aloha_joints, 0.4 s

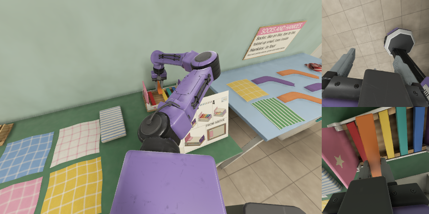R joints 63 131 90 86 -45 -85 51, 115 -741 161, 0 1 -100, -96 -27 -1, 27. L joints 92 113 120 124 -2 -159 84, 271 471 352, 0 0 -100, 0 -100 0, 94. Torso joints 755. Base. Head -86 48. Camera 56 -80 689, 5 -67 -74, -100 -7 0
[1.609, 1.975, 2.096, 2.167, -0.036, -2.767, 1.475, 1.00, 1.108, 2.285, 1.576, 1.501, -0.793, -1.492, 0.890, 0.29, 0.755, 0.000, 0.000, 0.000, -1.501, 0.838]

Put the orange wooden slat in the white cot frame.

[1.608, 1.976, 2.097, 2.167, -0.036, -2.768, 1.475, 1.00, 1.205, 2.203, 1.411, 1.447, -0.893, -1.360, 0.750, 0.22, 0.755, 0.000, 0.000, 0.000, -1.500, 0.838]
